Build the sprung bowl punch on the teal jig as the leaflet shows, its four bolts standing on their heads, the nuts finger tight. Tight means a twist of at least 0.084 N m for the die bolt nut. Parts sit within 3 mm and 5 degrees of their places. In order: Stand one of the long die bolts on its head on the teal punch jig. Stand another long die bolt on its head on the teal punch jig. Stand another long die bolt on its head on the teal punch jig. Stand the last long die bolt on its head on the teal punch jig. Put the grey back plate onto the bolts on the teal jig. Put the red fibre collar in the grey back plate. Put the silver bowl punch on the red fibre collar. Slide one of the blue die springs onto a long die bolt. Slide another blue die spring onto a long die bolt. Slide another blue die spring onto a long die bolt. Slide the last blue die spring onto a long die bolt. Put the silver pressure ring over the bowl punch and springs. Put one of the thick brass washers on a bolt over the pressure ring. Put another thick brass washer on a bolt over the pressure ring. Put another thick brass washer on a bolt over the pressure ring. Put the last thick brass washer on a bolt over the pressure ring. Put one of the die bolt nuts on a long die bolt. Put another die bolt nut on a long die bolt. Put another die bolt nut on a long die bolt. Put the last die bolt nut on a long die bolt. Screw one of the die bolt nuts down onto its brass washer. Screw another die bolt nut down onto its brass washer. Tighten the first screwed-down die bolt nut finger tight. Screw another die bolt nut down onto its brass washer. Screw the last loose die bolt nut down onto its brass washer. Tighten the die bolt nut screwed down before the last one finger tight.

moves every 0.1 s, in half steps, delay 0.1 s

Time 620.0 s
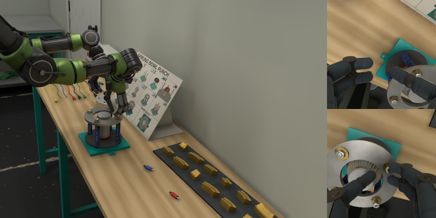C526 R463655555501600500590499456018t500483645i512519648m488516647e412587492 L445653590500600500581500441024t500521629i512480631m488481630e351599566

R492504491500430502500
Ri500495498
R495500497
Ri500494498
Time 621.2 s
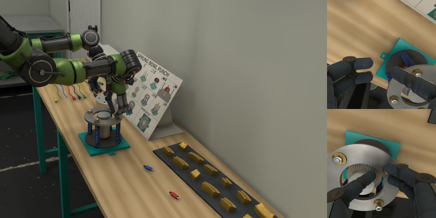C526 R465656557501600498559498419015t500483645i512511645m488517646e408591488 L445653590500600500581500441024t500521629i512480631m488481630e351599566

R511506506502642500500i500500501
R513504504504642499500i500502501m500498500
R514498500504642499500i500504501m500497500
R514492498504626497500i500506502m500496500
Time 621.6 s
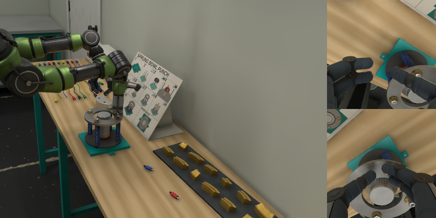C526 R468656557499600498481498402014t500483645i512509644m488518647e400597483 L445653590500600500581500441024t500521629i512480631m488481630e351599566

R504488501504550497500i500507502
R493486505504464497500i500508503
R483488505504398499500i500506502m500497499
R480492501502372500500i500505502
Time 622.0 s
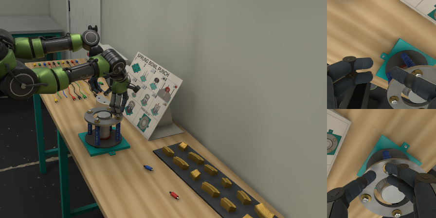C526 R467654557500600499480499402016t500483645i512515647m488515647e399598483 L445653590500600500581500441024t500521629i512480631m488481630e351599566

R479496497502364500500i500504501m500501500
R479496494502362500500
R480496489502362502500
R483498487500362502500i500500499
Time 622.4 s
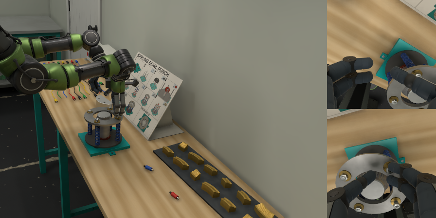C526 R464654557501600499557499418018t500483645i512520648m488515647e407592487 L445653590500600500581500441024t500521629i512480631m488481630e351599566

R487502484500362502500i500498499
R489506486500378502500i500496499
R495510495500452502500
R499512504500540500500i500495499
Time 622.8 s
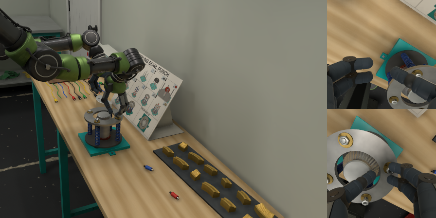C526 R463655555500600500596500471018t500483645i512519647m488515646e414585494 L445653590500600500581500441024t500521629i512480631m488481630e351599566

R504510510500606500500
R506510513500632500500i500496499
R510508510500638502500
R512508510502640502500m500501501
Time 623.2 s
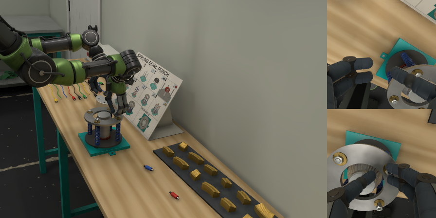C526 R465656557501600499559498419016t500483645i512515646m488515646e408591488 L445653590500600500581500441024t500521629i512480631m488481630e351599566

R514508508502642502500
R515506504504642499500
R514502500504640499500i500501500
R514496498504626497500i500501501
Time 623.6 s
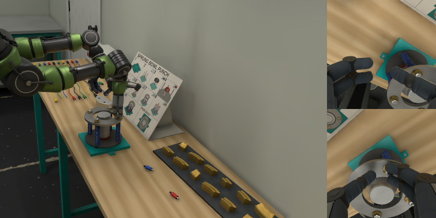C526 R467656557499600498481498402015t500483645i512514646m488515646e400597483 L445653590500600500581500441024t500521629i512480631m488481630e351599566

R504492501504550497500i500502501
R492488503504464497500m500502501
R484490503504398499500i500502501
R480492501502372500500
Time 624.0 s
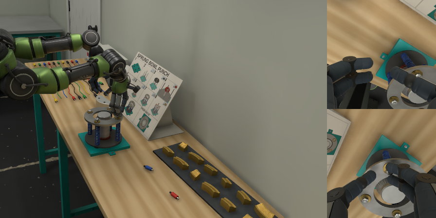C526 R467655557500600498480498402017t500483645i512516647m488517647e399598483 L445653590500600500581500441024t500521629i512480631m488481630e351599566

R479494497502364500500m500499500
R479494496502362500500
R482496491502362502500i500498499
R484498489500362502500
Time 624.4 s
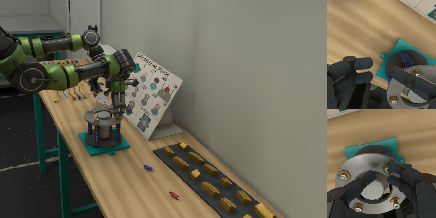C526 R464654557501600499557499418018t500483645i512519648m488516647e407592487 L445653590500600500581500441024t500521629i512480631m488481630e351599566

R487502486500362502500i500496498
R489506486500378502500i500495498
R493510493500452502500
R496512503500540502500i500496499
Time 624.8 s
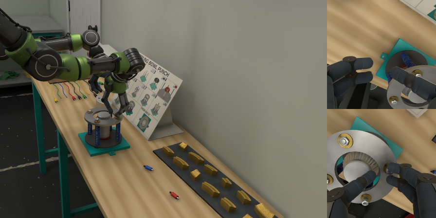C526 R463655555500600500596500471017t500483645i512518647m488515646e414585494 L445653590500600500581500441024t500521629i512480631m488481630e351599566

R502512510500604500500i500495499m500502500
R506510513500632500500
R508510513500640502500i500496499
R512508510500642502500m500501501
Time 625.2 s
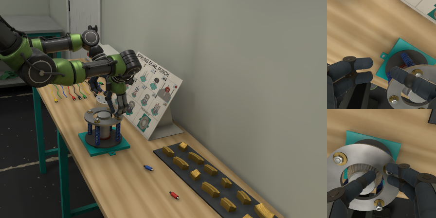C526 R465656557501600499559499419016t500483645i512514646m488516646e408591488 L445653590500600500581500441024t500521629i512480631m488481630e351599566

R514508508502640502500i500499500
R515506504502640500500
R514502500504640499500i500501501
R514496498504626497500i500502501m500500501
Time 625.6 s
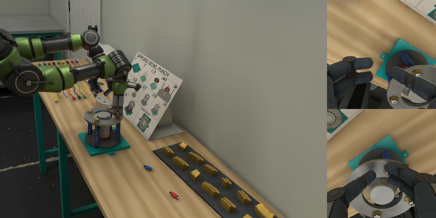C526 R468656557499600498482498402015t500483645i512513645m488517646e400597484 L445653590500600500581500441024t500521629i512480631m488481630e351599566

R504492499504550497500
R492488503504464497500i500503501m500500501
R484490503504398499500i500503502m500499501
R480492501502372500500i500503501m500499500
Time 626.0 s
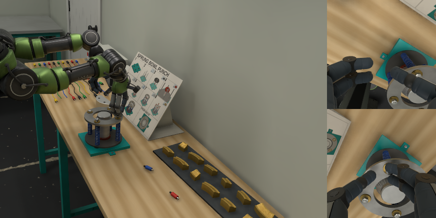C526 R467655557500600499480499402017t500483645i512515647m488517647e399598483 L445653590500600500581500441024t500521629i512480631m488481630e351599566

R479494497502364500500
R479496496502364500500
R480496491502364502500m500500499
R483496487502362502500i500498499
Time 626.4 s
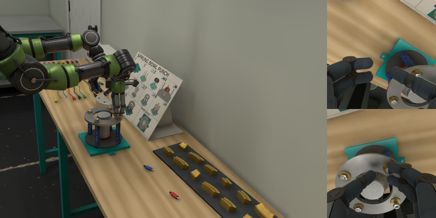C526 R464655557501600499556499417018t500483645i512520648m488516647e407592487 L445653590500600500581500441024t500521629i512480631m488481630e351599566

R487502484500362502500i500496499
R489506484500376502500
R493510493500452502500i500494498
R499512504500540500500
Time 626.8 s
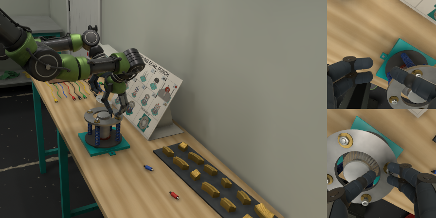C526 R463655555500600500596500472017t500483645i512518647m488515646e414585494 L445653590500600500581500441024t500521629i512480631m488481630e351599566

R504512511498606500500m500501501
R506510513500632500500i500496499
R508508513500638502500
R512508510502640502500
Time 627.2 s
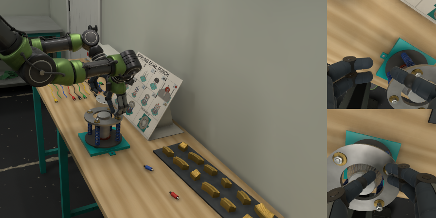C526 R465656557501600499559499419016t500483645i512514646m488516646e408591488 L445653590500600500581500441024t500521629i512480631m488481630e351599566

R514508508502642502500
R515506504502642500500i500500501
R514502500502640500500i500501501
R516498497504632497500
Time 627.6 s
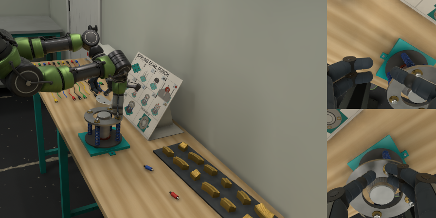C526 R467656557499600498482498402015t500483645i512513646m488516646e400597484 L445653590500600500581500441024t500521629i512480631m488481630e351599566

R510496498506596497500i500502501
Ri500503501m500500501
Ri500503501m500500501
hold
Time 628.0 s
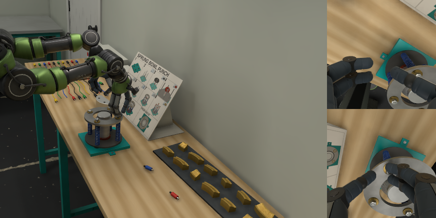C526 R469655557499600500444499417017t500483645i512515647m488517647e397599483 L445653590500600500581500441024t500521629i512480631m488481630e351599566

hold
R492496501500456500500m500499500
R487492504500412500500
R482490503500376500500m500499500
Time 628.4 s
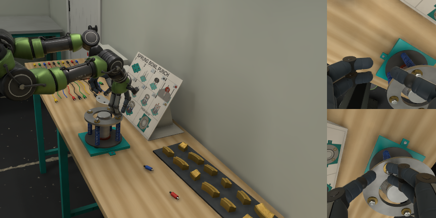C526 R468655557499600499461499408017t500483645i512516647m488516647e398598483 L445653590500600500581500441024t500521629i512480631m488481630e351599566

R480492501502366500500
R479494497502362500500
R481496495502362500500m500500499
R482496491502362502500i500498499
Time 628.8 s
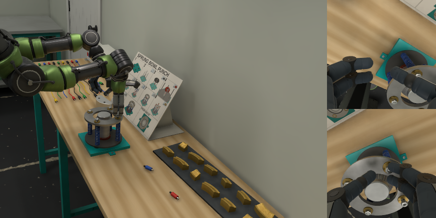C526 R465654557501600499539499408018t500483645i512519648m488515647e405594486 L445653590500600500581500441024t500521629i512480631m488481630e351599566

R484498489502362502500i500496499
R487502486500362502500
R489506486500378502500i500494498
R493510493500454502500i500496498
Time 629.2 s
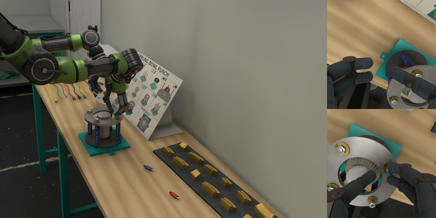C526 R463655555501600500593499463017t500483645i512518647m488515646e413586493 L445653590500600500581500441024t500521629i512480631m488481630e351599566

R497512505500540502500i500495498
R502512510500604500500m500502501
R506510513500630500500i500494499
R508508513500638502500m500503502
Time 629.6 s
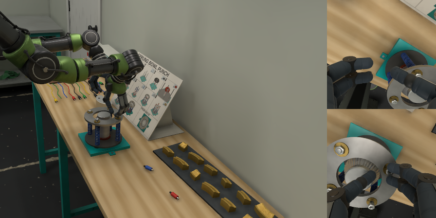C526 R464656556501600500574499433016t500483645i512517646m488514645e410590490 L445653590500600500581500441024t500521629i512480631m488481630e351599566

R512508510500642502500
R514508508502642502500m500503502
R515508504502642500500
R514502502504640499500m500502502
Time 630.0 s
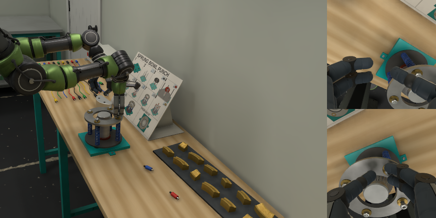C526 R467656557500600498502498400015t500483645i512512645m488517647e402596484 L445653590500600500581500441024t500521629i512480631m488481630e351599566

R514496498504626497500i500501501
R502490502504550497500i500503502m500500501
R492488503504464497500i500504501m500498500
R482488503504398499500i500504501
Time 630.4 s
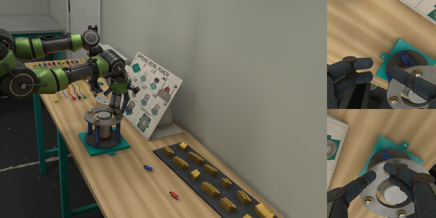C526 R468655557499600498464498407016t500483645i512513646m488519648e398598483 L445653590500600500581500441024t500521629i512480631m488481630e351599566

R480492501502372500500i500504501m500497499
R479494497502364500500i500504501m500498499
R479496496502362500500
R480498491502362502500i500502500
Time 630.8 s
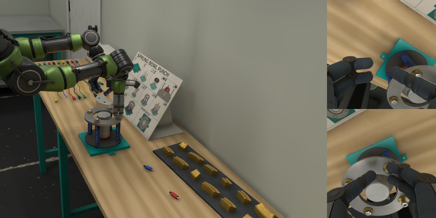C526 R465654557501600499539499408017t500483645i512517647m488516647e405594486 L445653590500600500581500441024t500521629i512480631m488481630e351599566

R483498487502362502500
R487502484500364502500i500499499
R489506484500378502500i500497499
R493510493500452502500i500496499
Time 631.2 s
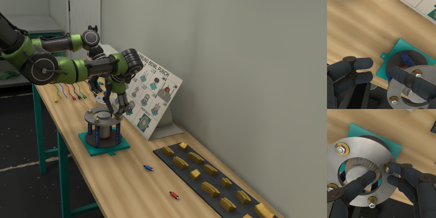C526 R463655555501600500593499463018t500483645i512519647m488516647e413586493 L445653590500600500581500441024t500521629i512480631m488481630e351599566

R499512504500538502500
R504510511500606500500i500496500
R506510513500632500500i500497500m500501500
R508510511500640502500
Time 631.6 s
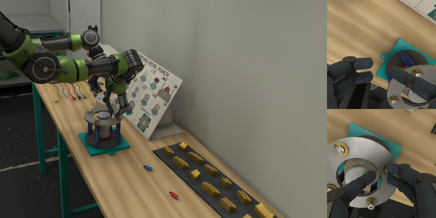C526 R464656556501600499574499432016t500483645i512515646m488516646e410589490 L445653590500600500581500441024t500521629i512480631m488481630e351599566

R512508510502640502500
R513508506502642502500
R513506504504642499500i500502501
R514502500504642499500i500503502
